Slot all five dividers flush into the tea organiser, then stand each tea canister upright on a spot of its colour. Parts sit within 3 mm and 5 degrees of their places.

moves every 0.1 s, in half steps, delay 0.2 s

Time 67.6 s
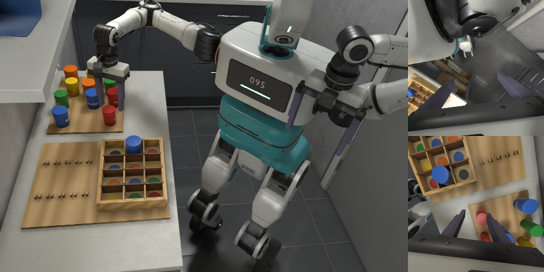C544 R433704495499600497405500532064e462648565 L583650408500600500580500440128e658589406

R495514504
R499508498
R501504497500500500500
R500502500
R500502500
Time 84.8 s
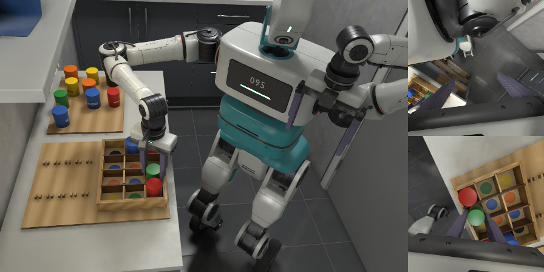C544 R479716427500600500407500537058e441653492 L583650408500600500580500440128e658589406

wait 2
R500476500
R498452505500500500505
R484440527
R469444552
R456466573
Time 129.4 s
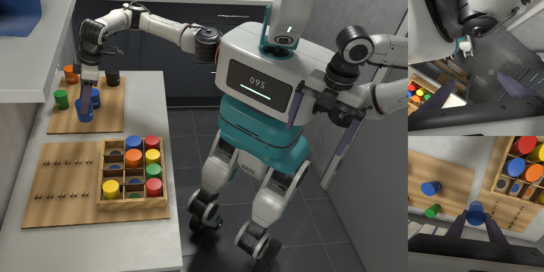C544 R421690468478597494527500404052e446645542 L583650408500600500580500440128e658589406

R567502416
R565506420
R560510429
R545516444
R530522464
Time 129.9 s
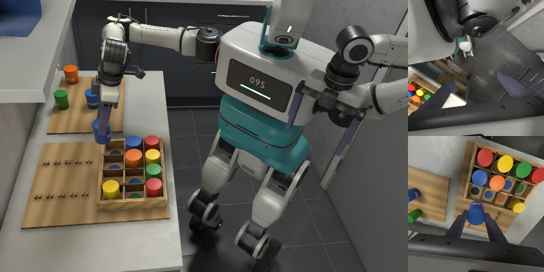C544 R439691445478597494527500404052e439647518 L583650408500600500580500440128e658589406

R516520482
R505514496
R500508500
R498504501
hold
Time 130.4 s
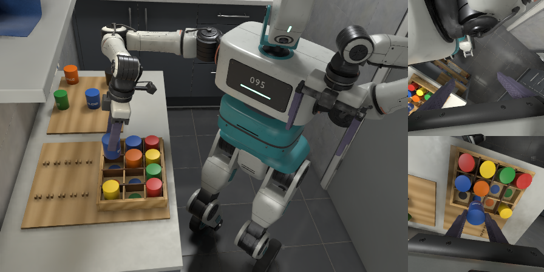C544 R445696438478597494527500404052e439649512 L583650408500600500580500440128e658589406

R500500500
hold
hold
R500518500
R500538500
R500546500
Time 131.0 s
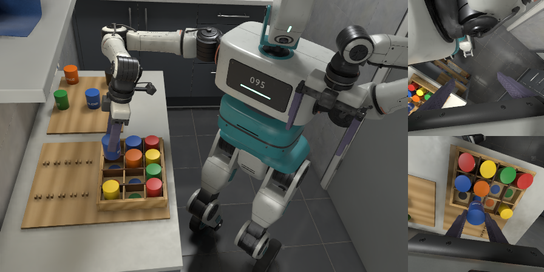C544 R445698438478597494527500404052e439649513 L583650408500600500580500440128e658589406

R500544500
R500544500
R500544500
R501536502
R501526502
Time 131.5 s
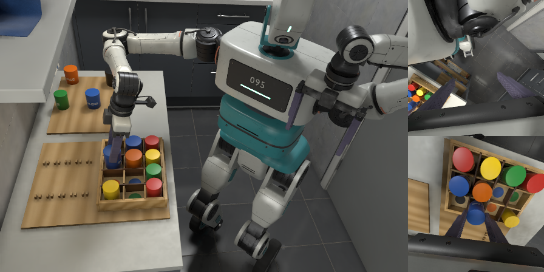C544 R445711438478597494527500404052e439654514 L583650408500600500580500440128e658589406

R500514500
hold
hold
hold
R500498500502500499511
hold
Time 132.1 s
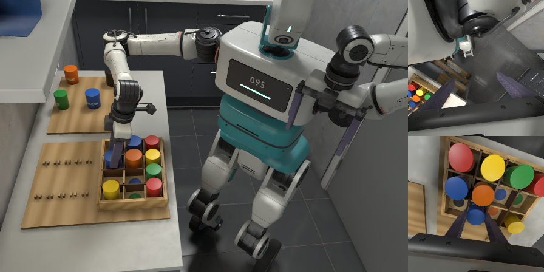C544 R445714438478597494527500404052e440655515 L583650408500600500580500440128e658589406

hold
hold
hold
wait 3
R500480500
R495458504
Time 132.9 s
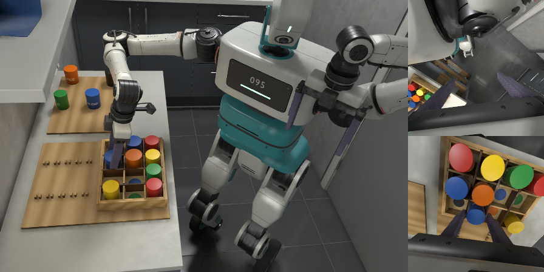C544 R445714438478597494527500404063e440655514 L583650408500600500580500440128e658589406

R479448525
R459450550500502500500
R447468566500504500500
R439488574500504500500
R436498577500504500500
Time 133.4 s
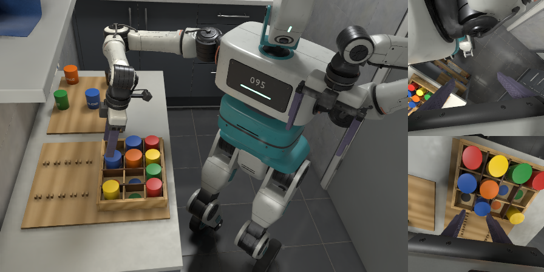C544 R439703446478597494526500403063e440650525 L583650408500600500580500440128e658589406

R435500578500504500500
R435500578500504500500
R436500577501504502500
R436500577501504502500
R436500577500504500500
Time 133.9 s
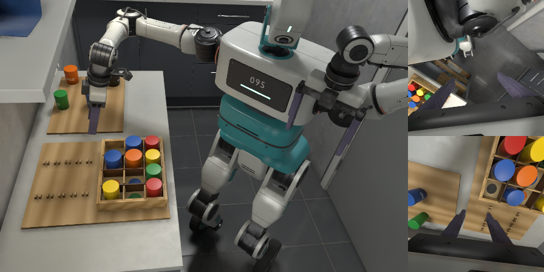C544 R421702468478597495522500403063e448645547 L583650408500600500580500440128e658589406

R436500577500504500500
R436500577500504500500
R436500577503504501500e520494528
R436500576503504501500e516498521
R436500576501504502500e515496518
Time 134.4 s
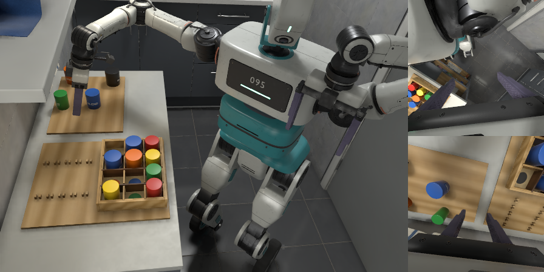C544 R403702490478598495519499402063e456642558 L583650408500600500580500440128e658589406

R436502577500504500500e510498513
R439506574500504500500
R446510564501504502500
R461516549
R473520532501502502500
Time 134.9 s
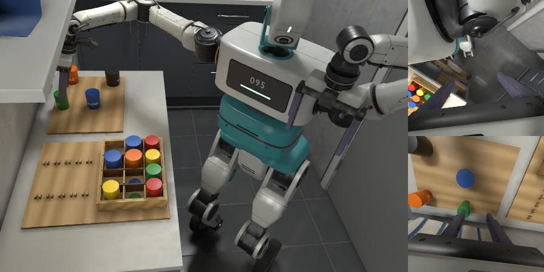C544 R386703510479598496516499401063e458641561 L583650408500600500580500440128e658590406

R485520516
R495514502
R501508497
R502504499
R500502500
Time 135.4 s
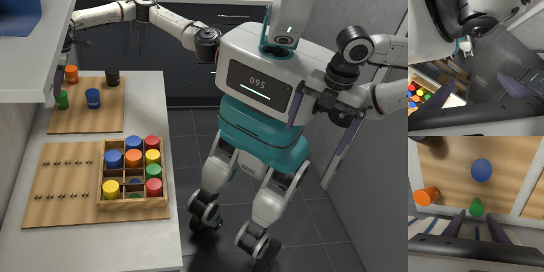C544 R381708516478597497515500401063e458641561 L583650408500600500580500440128e658590406

hold
hold
hold
R500520500
R501540502
R501542502
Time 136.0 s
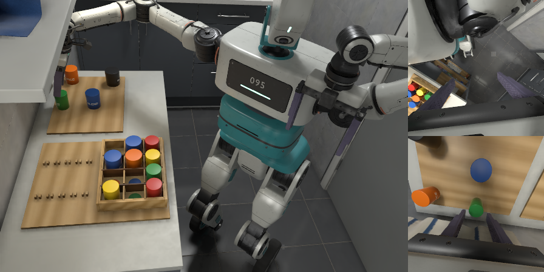C544 R381710516478597497514500401063e458641561 L583650408500600500580500440128e658589406

R500534500
R500518500
hold
hold
R500500500500500500472
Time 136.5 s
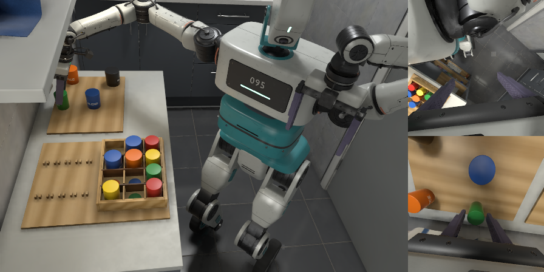C544 R381717516478597497514500401063e458641560 L583650408500600500580500440128e658589406

hold
hold
hold
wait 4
R509478500
R518452501
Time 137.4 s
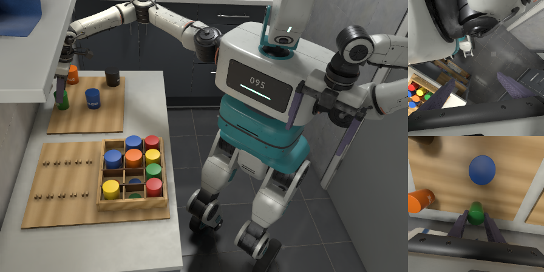C544 R381717516478597497514500401047e458641560 L583650408500600500580500440128e658589406

R534430498
R550420490e525496526
R560424473500496500500
R566434457499494498500
R567450441501494497500
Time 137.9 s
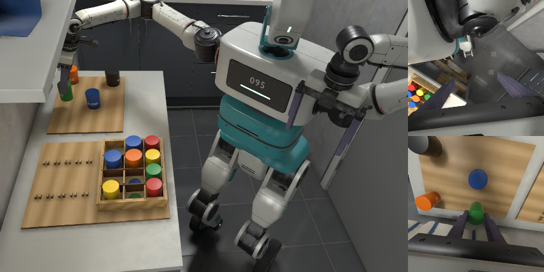C544 R390701515477597497515500401047e463640566 L583650408500600500580500440128e658589406

R568466427499492498500
R566482417499490498500
R563492412499490498500
R562498410499490498500
R560500411499490498500
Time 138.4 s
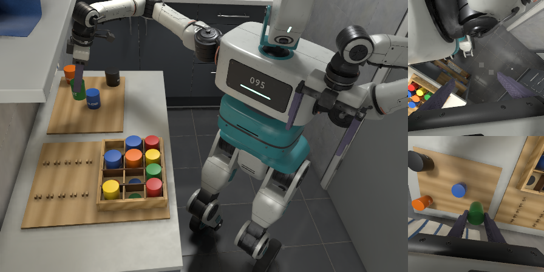C544 R408691496478597495522500402047e459640562 L583650408500600500580500440128e658589406

R559500412500490500500
R559502412500492500500
R559500412499492498500
R560500411499490498500e460514422
R560500411500490500500e464508417 Le501498497
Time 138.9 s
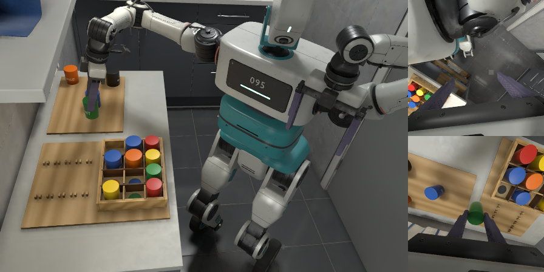C544 R425691471478597494530501405047e447645545 L583650408500600500580500440128e658589406

R559500412500490500500
R559500412499490498500
R559500414499490498500
R560500411498490501500e488496402
R560500411498490501500e495480403
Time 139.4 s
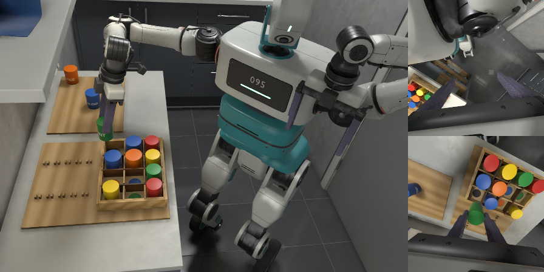C544 R441691446480598492539501408047e439648519 L583650408500600500580500440128e658589406

R559498412497492499500e502472407
R559500414499492498500e509478408 Le501494497
R557506417500490500500e515488412
R551512424498490501500e520480423
R539516441e514484449
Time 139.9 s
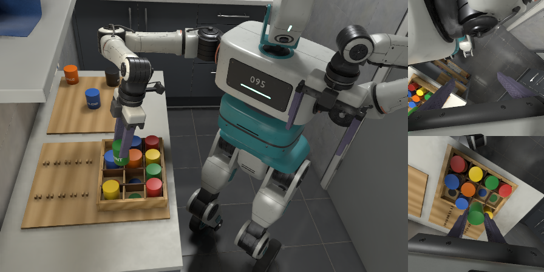C544 R458691422480598491547501412047e441643492 L583650408500600500580500440128e658589406

R526518462497496499500
R512520483
R503516497
R500508500
R500504500
